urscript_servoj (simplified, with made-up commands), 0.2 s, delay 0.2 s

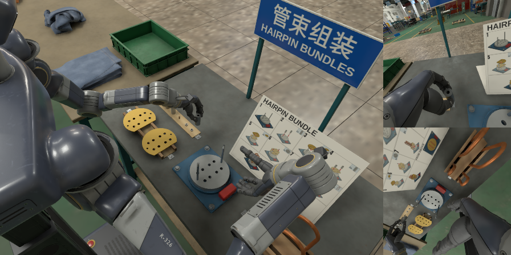R joints 72 73 -72 76 104 -103 99, 448 -313 307, -1 95 -31, -7 -31 -95, 96, tips 15 -12 123, 21 106 124, 4 106 125, -13 107 122, -28 104 102. L joints 18 33 -61 92 0 -75 78, 552 19 168, 17 -34 -93, -92 -39 -2, 15, tips 15 -34 124, 23 -65 125, 6 -64 125, -10 -42 56, -22 -42 51. Torso joints 735. Base. Camera 71 -527 942, 42 50 -76, 77 -63 1
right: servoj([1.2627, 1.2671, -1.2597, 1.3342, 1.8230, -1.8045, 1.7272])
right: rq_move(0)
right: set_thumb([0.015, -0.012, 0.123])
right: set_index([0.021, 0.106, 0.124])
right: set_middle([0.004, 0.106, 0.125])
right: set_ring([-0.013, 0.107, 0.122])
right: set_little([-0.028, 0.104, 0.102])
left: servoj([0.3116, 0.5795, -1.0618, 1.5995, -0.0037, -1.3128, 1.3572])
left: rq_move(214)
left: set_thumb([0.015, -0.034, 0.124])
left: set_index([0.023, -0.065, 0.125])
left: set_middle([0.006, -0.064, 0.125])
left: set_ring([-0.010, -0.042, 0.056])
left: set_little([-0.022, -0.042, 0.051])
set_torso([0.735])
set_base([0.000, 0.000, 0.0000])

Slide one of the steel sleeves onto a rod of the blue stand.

right: servoj([1.2637, 1.2663, -1.2603, 1.3358, 1.8223, -1.8039, 1.7273])
left: servoj([0.0286, 0.7639, -1.0141, 1.5105, 0.0799, -1.4162, 1.4371])
left: rq_move(254)
left: set_thumb([0.016, -0.046, 0.120])
left: set_index([0.022, -0.059, 0.123])
left: set_middle([0.006, -0.058, 0.122])
left: set_ring([-0.011, -0.042, 0.056])
left: set_little([-0.021, -0.041, 0.051])
set_base([0.000, 0.000, -0.0001])
